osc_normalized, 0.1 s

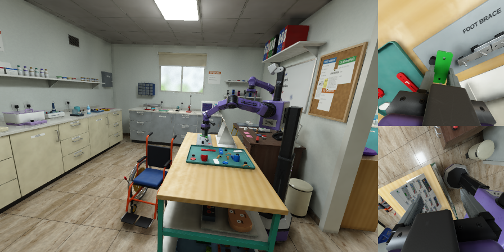R 361 -200 461, 0 0 -100, -94 -35 0, 94. L 569 356 93, 0 0 -100, -10 -99 0, 33. Base. Camera -259 1650 523, 61 -76 -22, -77 -64 5

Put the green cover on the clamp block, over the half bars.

[0.000, 0.000, 0.000, 0.000, 0.000, 0.000, -1.00, 0.063, -0.153, -0.008, 0.000, 0.001, -0.252, 0.99, 0.000, 0.000, 0.000]
